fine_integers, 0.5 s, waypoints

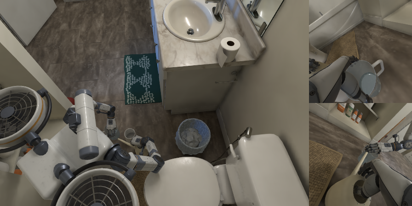R 247 -33 177, -2 5 -100, -32 95 5, 35, tips 15 22 124, 21 72 125, 4 72 125, -13 72 121, -27 76 110. L 211 259 143, -10 11 -99, 73 68 0, 96, tips 15 16 121, 22 -115 118, 4 -116 122, -13 -113 119, -28 -108 100. Camera 33 -455 1645, 36 33 -87, 64 -77 -3
24686,-3276,17746,5044,-30930,-844,3480,1524,2221,12384,2086,7168,12508,432,7233,12480,-1264,7173,12130,-2743,7559,10951,21060,25936,14292,-12032,-27516,-958,9600,1487,1573,12109,2152,-11497,11848,407,-11623,12183,-1254,-11297,11949,-2774,-10766,10004

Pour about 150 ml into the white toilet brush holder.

24542,-2982,17557,4912,-30401,-3370,2299,1525,2718,12390,2084,6385,12510,435,6449,12481,-1264,6274,12134,-2751,6738,10952,21050,25988,14206,-12040,-27523,-985,9600,1523,2729,11374,2155,-12111,11426,410,-12187,11539,-1255,-12282,11099,-2831,-11788,9163
